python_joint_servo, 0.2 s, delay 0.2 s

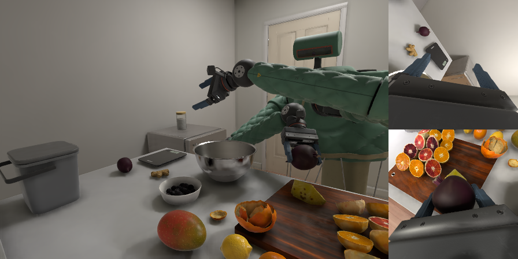R joints 57 -16 -77 114 -144 79 25, 357 502 1023, 14 76 -63, 99 -8 12, 83. L joints 94 84 -77 127 92 -33 -127, 693 344 1242, 72 -60 -34, -27 -70 67, 105. Torso joints 636. Camera 711 1186 1283, 1 -98 -20, -100 0 -5
right.servo_j([1.001, -0.272, -1.348, 1.989, -2.516, 1.374, 0.431])
right.gripper.move(0.083)
left.servo_j([1.633, 1.460, -1.339, 2.219, 1.609, -0.582, -2.210])
left.gripper.move(0.105)
torso.move(0.636)

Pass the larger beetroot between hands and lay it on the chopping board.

right.servo_j([0.949, -0.261, -1.416, 1.951, -2.580, 1.346, 0.475])
right.gripper.move(0.077)
